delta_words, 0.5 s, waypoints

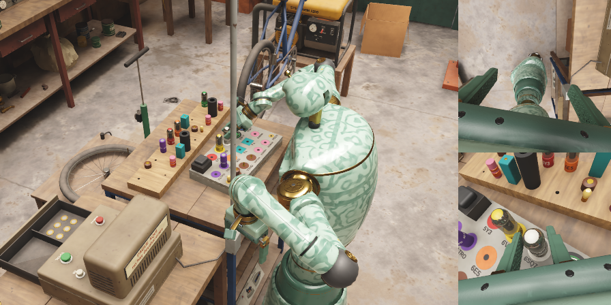R -17 1288 1698, -73 67 -16, -20 1 98, 37. L 42 1056 882, 0 100 1, -72 0 69, 110. Base. Camera 1390, 0 64 77, 100 0 0

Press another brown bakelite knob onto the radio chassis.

R up 22 tipaway 0 open 1 L right 0
